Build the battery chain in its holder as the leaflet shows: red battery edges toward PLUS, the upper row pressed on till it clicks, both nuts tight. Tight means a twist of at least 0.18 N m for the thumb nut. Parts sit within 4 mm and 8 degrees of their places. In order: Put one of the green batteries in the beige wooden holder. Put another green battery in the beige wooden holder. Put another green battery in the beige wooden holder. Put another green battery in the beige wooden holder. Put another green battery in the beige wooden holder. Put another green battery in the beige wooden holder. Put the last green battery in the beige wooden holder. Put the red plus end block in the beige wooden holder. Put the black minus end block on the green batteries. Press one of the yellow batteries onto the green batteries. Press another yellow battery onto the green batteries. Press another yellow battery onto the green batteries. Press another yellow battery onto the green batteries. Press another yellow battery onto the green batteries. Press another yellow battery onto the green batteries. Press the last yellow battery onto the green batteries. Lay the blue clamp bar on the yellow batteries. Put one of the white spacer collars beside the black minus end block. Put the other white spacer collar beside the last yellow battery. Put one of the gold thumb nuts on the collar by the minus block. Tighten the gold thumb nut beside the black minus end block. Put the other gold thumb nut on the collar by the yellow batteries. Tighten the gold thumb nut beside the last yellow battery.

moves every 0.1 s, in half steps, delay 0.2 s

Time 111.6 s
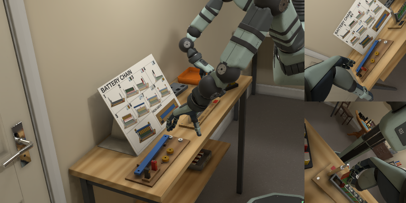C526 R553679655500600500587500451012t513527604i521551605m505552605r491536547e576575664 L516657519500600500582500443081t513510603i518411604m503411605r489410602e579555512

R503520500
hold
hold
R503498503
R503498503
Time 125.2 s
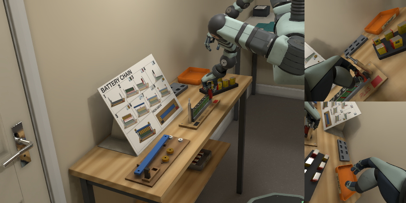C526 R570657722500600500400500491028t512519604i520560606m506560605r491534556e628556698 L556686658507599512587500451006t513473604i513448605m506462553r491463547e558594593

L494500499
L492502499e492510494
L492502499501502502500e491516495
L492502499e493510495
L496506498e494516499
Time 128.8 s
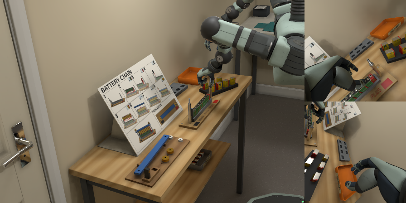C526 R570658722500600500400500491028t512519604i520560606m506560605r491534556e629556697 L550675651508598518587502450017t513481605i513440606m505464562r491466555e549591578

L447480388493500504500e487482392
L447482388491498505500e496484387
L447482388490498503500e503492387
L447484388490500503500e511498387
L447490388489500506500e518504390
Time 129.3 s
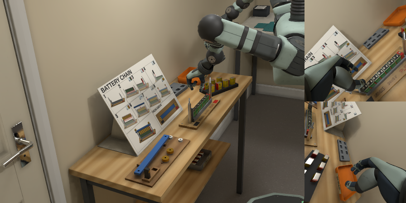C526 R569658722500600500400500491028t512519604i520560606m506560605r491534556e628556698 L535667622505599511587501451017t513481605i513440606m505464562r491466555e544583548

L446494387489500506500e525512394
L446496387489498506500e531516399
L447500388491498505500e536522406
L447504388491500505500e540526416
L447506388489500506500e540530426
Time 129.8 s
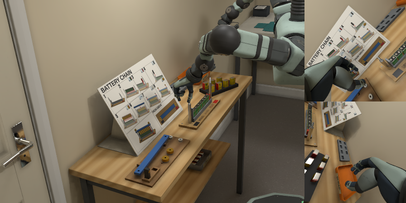C526 R569657722500600500400500491028t512519604i520560606m506560605r491534556e628556698 L519665590500600501587501451017t513481605i513440606m505464562r491466555e550585517

L447510388488500505500e539532437
L446516389488500505500e535532448
L446518389489498506500
L448520390491498505500
L448520390491500505500
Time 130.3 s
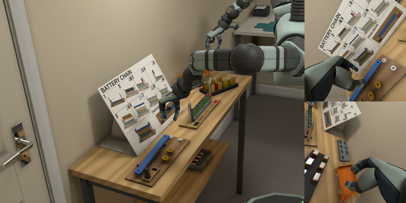C526 R570657721500600500400500491028t512519604i520560606m506560605r491534556e628556698 L502668556495599491588500452017t513481605i513440606m505464562r491466555e563595494

L447522391491500505500
L450524398494500505500
L456528409495500504500
L468534426494500502500
L477540447
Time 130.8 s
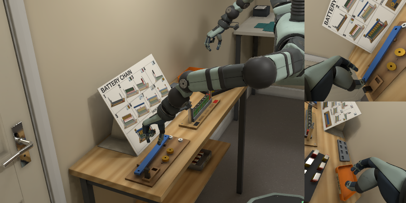C526 R569657721500600500400500491028t512519604i520560606m506560605r491534556e628556698 L487674527491598484588500452017t513481605i513440606m505464562r491466555e568601489

L488538473497500503500
L498534491
L502518499
L503504500
hold
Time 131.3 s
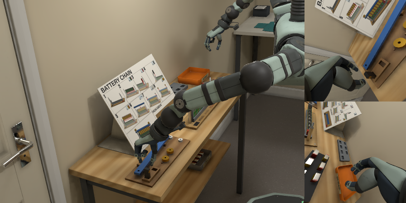C526 R569657721500600500400500491028t512519604i520560606m506560605r491534556e628556698 L482684517490598481588500452017t513481605i513440606m505464562r491466555e565603491

hold
L501510502
L501522504501498502500
L501528504e489518506
L501526502
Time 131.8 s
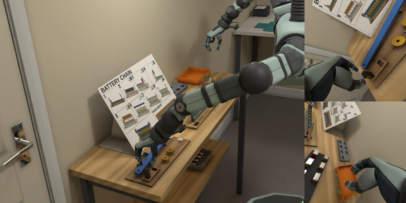C526 R570657721500600500400500491028t512519604i520560606m506560605r491534556e628556698 L482687517490598482588500452017t513481605i513440606m505464562r491466555e565604491

L503520497
L503512500t500498500i500503500
L503508500t500495500i500506500
Lt500495500i500506500
Lt500495500i500506500
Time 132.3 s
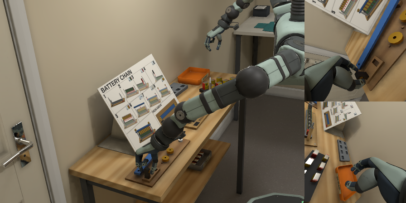C526 R569657721500600500400500491028t512519604i520560606m506560605r491534556e628556698 L482692517490598482588501453015t513480605i513442606m505464562r491466555e563607492

Lt499496500i500505500
Lt499496500
L503496500t500497499i501505499
L503484500t501493498i501509497m500500499r500500499
L503468503t502489496i502512495m500500497r500500497
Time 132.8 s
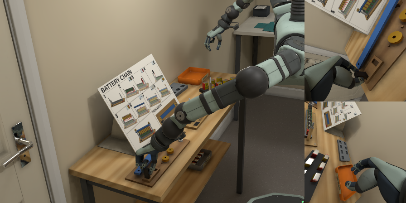C526 R569657721500600500400500491028t512519604i520560606m506560605r491534556e628556698 L482693517490598482588501453007t512475605i513448606m505464562r491466555e563607492

L508456516i502511496
L518452534t501487496i502512496m500500497r500500498
L533458559m500500497r500500498
L542464579r500500498
L547466596
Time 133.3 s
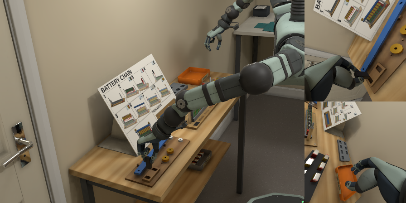C526 R569657721500600500400500491028t512519604i520560606m506560605r491534556e628556698 L484683523489598482588501453006t513474604i513449605m506464559r491466552e566604490

L551466606m500500497r500500498e476480525
L553466609502500499500
L556466607
L553464606t502488497m500499498r500499498
L553466606
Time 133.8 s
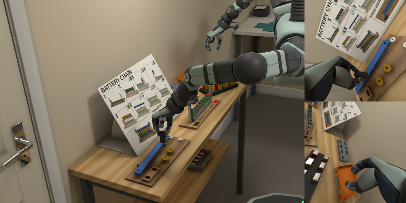C526 R569657721500600500400500491028t512519604i520560606m506560605r491534556e628556698 L498674550490598482588501453006t513474604i513449605m506463555r491466549e562598495

L553466606
L553466606e458454607
L553466606500498500500r500499499e466454616
L553466606e478456621
L553466606e491458621
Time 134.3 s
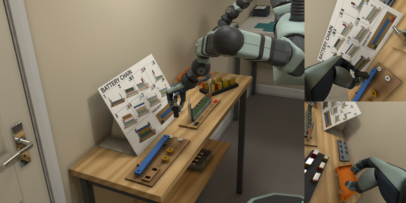C526 R569657722500600500400500491028t512519604i520560606m506560605r491534556e628556698 L513665580490598482588501453006t513474604i513449605m506462553r491465548e551584517

L555466605e502464622
L553470606e516464624
L551482600e531466620
L538522572e519498598
L523562541
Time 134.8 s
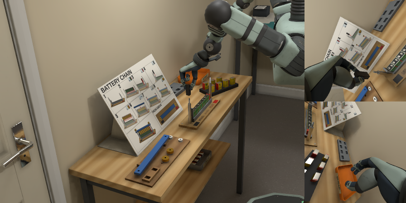C526 R570658722500600500400500491028t512519604i520560606m506560605r491534556e628556698 L528657610490598482589501454006t513474604i513449605m506462553r491464547e550573551

L510578515
L503572500
L500554497
L503538497
L504518499
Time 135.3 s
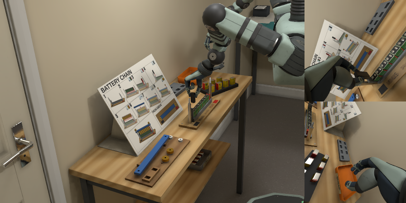C526 R569657722500600500400500491028t512519604i520560606m506560605r491534556e628556697 L532673618490598482589500454006t513474604i513449605m506462553r491464547e550579570

L503504497
hold
hold
hold
L502498499
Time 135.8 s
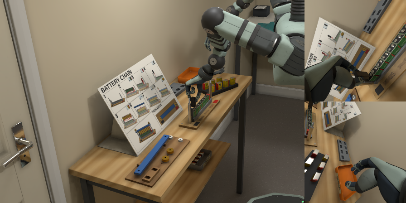C526 R570657722500600500400500491028t512519604i520560606m506560605r491534556e629556698 L532677619490598482589500454006t513474604i513449605m506462553r491464547e549583572

L500500497
L498502494
L495506491502500499500
L494506489500502497500
L494506489
L498506491
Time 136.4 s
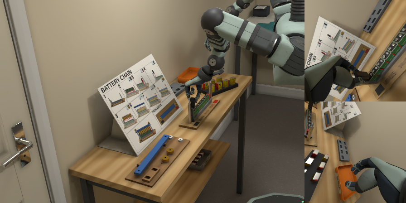C526 R570657722500600500400500491028t512519604i520560606m506560605r491534556e628556698 L531678618490598482589500454006t513474604i513449605m506462553r491464547e549583571

L501506494
L500508497
L502508499
L503508497
L502510496
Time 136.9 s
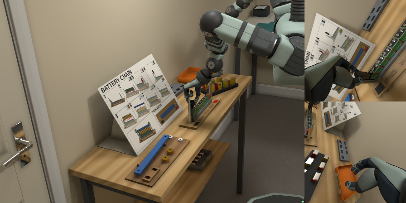C526 R570657722500600500400500491028t512519604i520560606m506560605r491534556e628556698 L530680617491598482588499453006t513474604i513449605m506462553r491464547e547584569

L502512499
L500500497
L500498497
hold
hold
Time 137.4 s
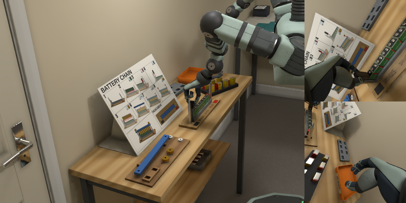C526 R570657722500600500400500491028t512519604i520560606m506560605r491534556e628556698 L530680617491598482588500453006t513475605i513450605m506462553r491464547e547585570

Lt500487496i501510497
hold
Li502510497
R503504487500488500500t500499500i500501500m500501500e486504501 Lt501494499i501505499
R506516472500468500500e462510500 L500502497500502500500t501500500i500500499
R505522465500454500500e447516502 Lt500501500i500500499
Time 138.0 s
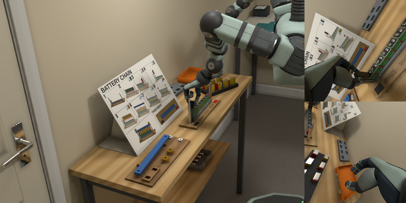C526 R570658721500600500401500490028t512519604i520560606m506560605r491534556e628556698 L530681617491598482588499453007t513475605i513450606m506462553r491464547e547585570

R505522465502446499500e455522508 Lt500501500i500499500
R505520465500442500500e467524514 L503500497
R507518468500440500500e471526516 Lt500501500i499498500
R507516471500442500500 Lt500505500i499495500m500500501r500500501
R504516471500442500500 Li500493500m500500502r500501504
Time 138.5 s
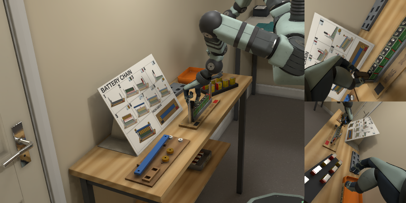C526 R571664713500600500417500445030t512518604i520561606m506561605r491534556e618560699 L530681617491598482588499452010t513478605i513448605m506462553r491464547e547585570

R504516471500442500500e469526507 Lt500503500i500494500m500501506r500502505
R504516473500442500500e468524503 Lm500501504r500502506
R504514473500442500500e461522496 L500484497t500499500m500500505
R504514473502442499500e454522488 L500464497m500500504r500500503
R506516472502442499500 L502446496
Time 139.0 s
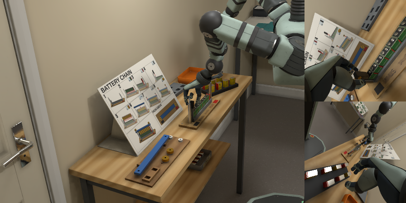C526 R572669706500600500460500409030t512518604i520561606m506561605r491534556e610567701 L530681617491598482588499452017t513482605i513441605m506463558r491466553e547585570

R506516472500442500500 L502430493502498499500
R504516471500442500500 L497432468
R506518469502442499500 L491448430502502499500
R505520465503442500500 L489468398504504499500e495484374
R504522461501442502500 L486484382506502498500m499500501e497504355
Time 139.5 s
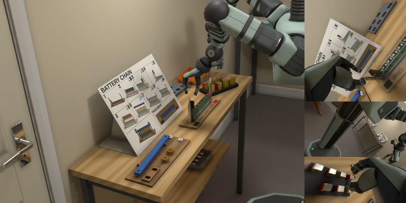C526 R573674698500600500515500401030t512518604i520561606m506561605r491534556e596572695 L530665612491598483588499452016t513481605i513440605m506464562r491466555e551574562

R503526466500452500500 L485490381506502495500
R505528478500468500500 L487490384506504495500
R505520488500484500500 L489490385507504496500
R505508496 L487490384507504496500
L487490384506504495500e585584351
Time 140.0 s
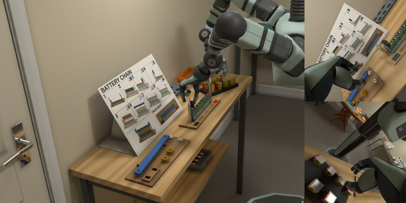C526 R574681690500600500555500417030t512518604i520561606m506561605r491534556e582577682 L525661580494599489586499449016t513481605i513440605m505464562r491466555e554575521

L486492382506504495500
L486492382506504498500
L485492383506506498500
L487492392505504496500
L489492401505504496500
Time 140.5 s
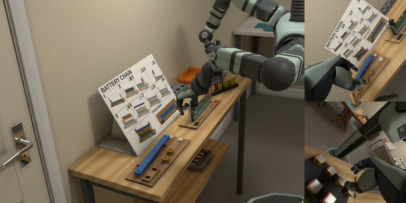C526 R574681690500600500556500417030t512518604i520561606m506561605r491534556e581578681 L521658548497600496584501446016t513481605i513440605m505464562r491466555e578598483

L490494415
L493494428500502497500
R503500500 L494494443
L496494457500500500500
L498496476
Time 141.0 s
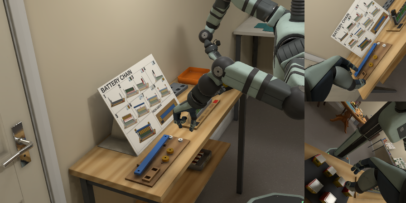C526 R574681690500600500556500417030t512518604i520561606m506561605r491534556e581578681 L517657522500600501582500443016t513481605i513440605m505464562r491466555e592618476

L501498492
L503498500
hold
hold
hold
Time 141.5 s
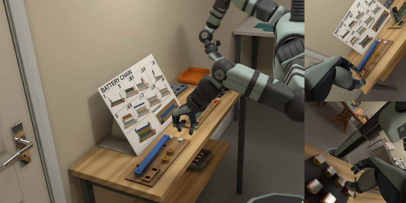C526 R574681690500600500556500417030t512518604i520561606m506561605r491534556e581578681 L516657519500600501582500443016t513481605i513440605m505464562r491466555e593619476

R498512504
R494526505
R497536505
R500542503
R500540503
R501532502
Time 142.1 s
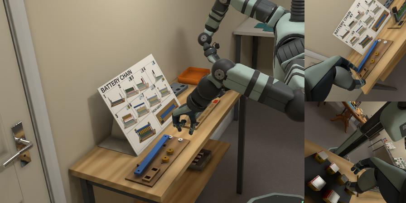C526 R573686691500600500556500417030t512518604i520561606m506561605r491534556e580583682 L516657519500600500582500443016t513481605i513440605m505464562r491466555e593619476

R501524502
R503516500
R503508500e507498512
Re518486522
Re522484526
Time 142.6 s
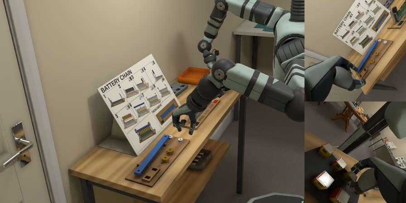C526 R573695691500600500556500417030t512518604i520561606m506561605r491534556e578589685 L516657519500600500582500443016t513481605i513440605m505464562r491466555e593619476

Re523488528
R503500500e523490525
Re523492525
Rt500502500i500496500m500497500e518496522
R503500500t500506500i500493500m500493500
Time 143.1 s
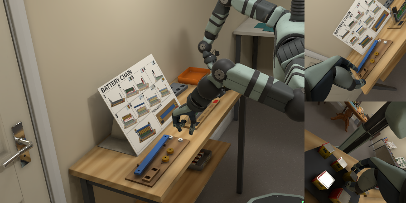C526 R573695691500600500556500417030t512518604i520561606m506561605r491534556e585585692 L517657519500600500582500443016t513481605i513440605m505464562r491466555e593619476

R503502500t500509500m500490500
R501502502i500494500m500494500
R501500502t500503500i500495500m500495500
Rt501502499i499497499m500497499
R503494500t502517494i498491497m499491496r500500498
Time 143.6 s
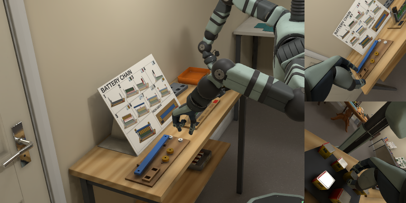C526 R573695691500600500556500417016t512525604i520554606m506553606r491534556e586585694 L516657519500600500582500443016t513481605i513440605m505464562r491466555e593619476

R503480500t504530486i497486494m499486492
R503464500t504530485i498486494m499486492r500500497
R503446500t503530486i498484493m499485492
R500438487500506500500t503529487i498485494r500500498
R491444461500524500500t503527488m497485493r500500498
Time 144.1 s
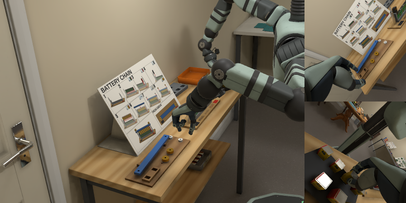C526 R573691691500600500556500417011t513527604i519551605m506551605r491534553e587582693 L516657519500600500582500443016t513481605i513440605m505464562r491466555e593619476

R487458440498540501500t503525489i498488496m496487494r500500498
R487476433498550501500t503523491i499490497m497488495r500500498e546478527
R488488435497556500500t503521492m499489495r500500498
R487492440497560500500t502519493i499490497m499490496r500501498
R487494443500560500500t502518494i498491497r500501498
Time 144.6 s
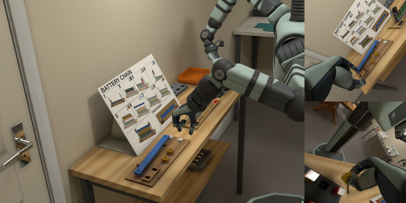C526 R570679679500600501531501405012t512527604i520551605m505551605r492534550e597571695 L516657519500600501582500443016t513481605i513440605m505464562r491466555e593619476

R487494446500558500500t502517494i498492497m500491496
R485494450498558501500t502516494r500501499
R485494453498558501500m500492496r500501499
R483494454498558501500t502518494i499491497m500491496
R480494457500560503500t502522492i499490496m500490495
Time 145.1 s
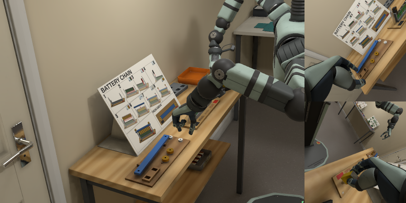C526 R566677663500600500475501403012t512526604i519551605m505551605r491535548e605569700 L516657519500600500582500443016t513481605i513440605m505464562r491466555e593619476

R479494458500560503500t502523491m500489495
R477494459498558501500
R476494461500558500500
R473492460498558501500
R471492459500560503500
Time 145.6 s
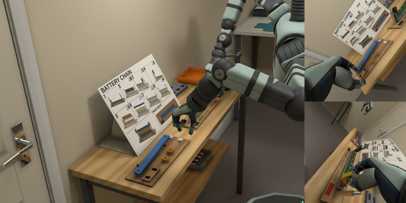C526 R559676650500600500423500436012t512526604i520551605m506551605r491536547e599566693 L517657519500600500582500443016t513481605i513440605m505464562r491466555e593618476

R470492460500560503500t502521492
R466492461498558501500
R463492461498558501500
R463490461498558501500t502520493i499492497m498490495e484496361
R460492458497560503500e484514405
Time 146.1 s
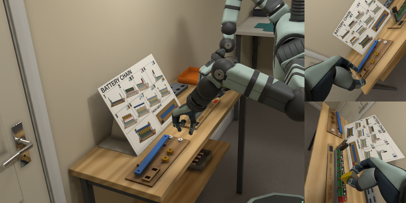C526 R551675640500600501402500481012t512526604i520551605m506551605r491536547e589560667 L516657519500600500582500443016t513481605i513440605m505464562r491466555e593618476

R455494457497558503500e476530442
R453496458498554501500e470540463
R458500462500544500500t502521492i498491497e466544474
R473512473500526500500e467544488
R487518487500512500500e473538499
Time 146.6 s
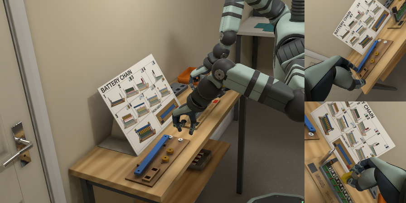C526 R539673628500600500406500534012t512526604i520551605m505551605r491536547e583564643 L517657519500600500582500443016t513481605i513440605m505464562r491466555e592618476

Re486522499
hold
R504498502500500503500
hold
hold
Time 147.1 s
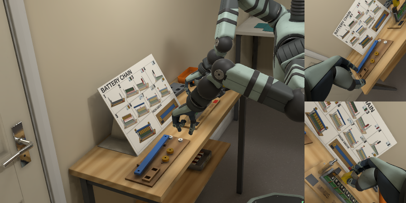C526 R534676624500600500411500546012t512526604i520551605m505551605r491536547e578571642 L516657519500600500582500443016t513481605i513440605m505464562r491466555e593618476

R501500502
R502504499
R503506495502500499500e492514499
R502506493e490516500
R502506493e492514499
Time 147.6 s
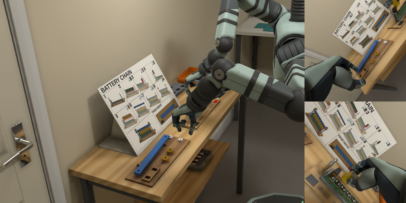C526 R534677623500600500411500546012t512526604i520551605m505551605r491536547e577573641 L516657519500600500582500443016t513481605i513440605m505464562r491466555e593618476

R502506493e493512495
R502506493e493514495
R502506493e492514496
R502506493e493514495
R502506493502500499500e493514495
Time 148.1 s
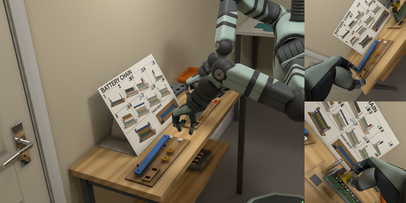C526 R534679621500600501411500546012t512526604i520551605m505551605r491536547e575576641 L516657519500600500582500443016t513481605i513440605m505464562r491466555e593618476

R503508495e493516495
R503506495e493514498
R505508496e491516502
R503508500e491518505
R501508502e491518508
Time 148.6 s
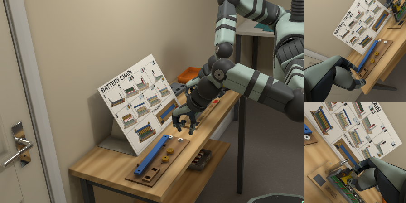C526 R534681619501600501411500546012t512526604i520551605m505551605r491536547e574579640 L516657519500600500582500443016t513481605i513440605m505464562r491466555e592619476

R501508502e491518508
R503510503e491520508
R504512502e491520505
R503512500t502522491m500489495e493516501
hold
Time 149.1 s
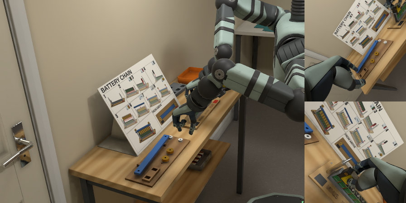C526 R534683619500600501411500546012t512526604i520551605m504550605r491536547e572583643 L517656519500600500582500443016t513481605i513440605m505464562r491466555e592618476

R501500502500500500500t502523491i499489496
hold
Ri498489496
Rt502524490
hold
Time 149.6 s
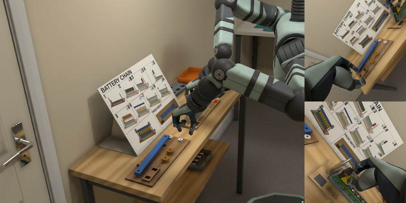C526 R534683619500600502411499546012t511526604i521551605m505551605r491536547e571583644 L516657519500600500582500443016t513481605i513440605m505464562r491466555e592618476

hold
R501498502
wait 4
R504502502t501512496i499495498m500494497
R506502501t499500500i500499500m500499500
R506502501t500499500i500501500m500501500
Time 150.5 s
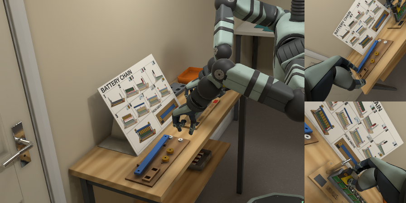C526 R534682619500600502411499546012t511526604i520551605m505551605r491536547e571583644 L516657519500600500582500443016t513481605i513440605m505464562r491466555e593618476

hold
Rt500500499i500501500m500501500
Rt500499500i500501500m500501500
Rt500496500i500505500m500505500
R503496503t501493501i500506500m500507500r500499504
R503476503t501496501i500505500r500498505
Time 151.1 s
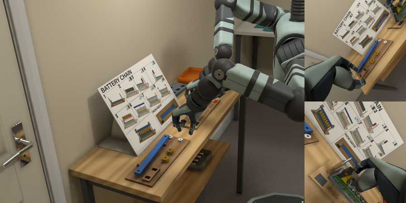C526 R534683619500600502411499546016t511524604i520553605m505553605r491536547e571583643 L516657519500600500582500443016t513481605i513440605m505464562r491466555e593618476

R504458507500498500500i500503500r500498506
R512458534500484500500t501500500r500499504
R521470560499468498500r500500503
R523486572499456498500r500500502
R521498570499446498500t500499500i500501500m500501500e531494632
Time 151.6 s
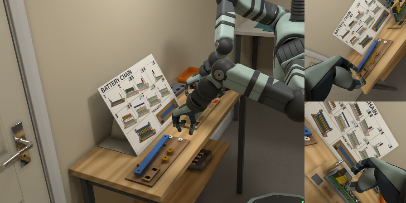C526 R535676622500600502409499541028t512519605i520559605m505560605r492534553e574577649 L516657518500600501582500443016t513481605i513440605m505464562r491466555e593618476

R521506563500442500500e540512643
R521508558500440500500e554526645
R520508553500440497500e566534637
R519508552499440498500
R518510550500440500500
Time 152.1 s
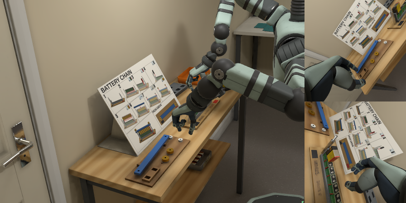C526 R540675640500600501400500492030t512518604i520560605m505561605r492534555e585576685 L516657519500600501582500443016t513481605i513440605m505464562r491466555e593618476

R515508550500440500500
R512508547500440500500
R514508545500440500500
R515506547500440500500
R515506547500440500500
